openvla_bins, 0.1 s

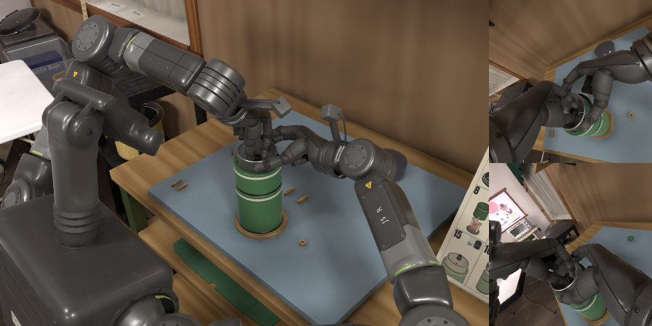R 37 -19 956, -89 27 37, 16 -58 80, 71, tips 15 5 124, 23 91 125, 7 90 125, -10 43 56, -22 42 51. L 24 -15 958, 6 80 59, -40 56 -72, 0, tips 5 -39 125, 25 -58 126, 7 -45 69, -10 -41 62, -21 -41 56. Base. Camera 745, -6 -81 -59

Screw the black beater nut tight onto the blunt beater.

128 128 128 128 128 128 149 128 128 128 128 128 128 128 128 128 128 128 128 128 128 128 128 128 128 128 128 128 2 129 129 128 127 127 128 128 128 128 128 128 128 128 128 128 128 128 128
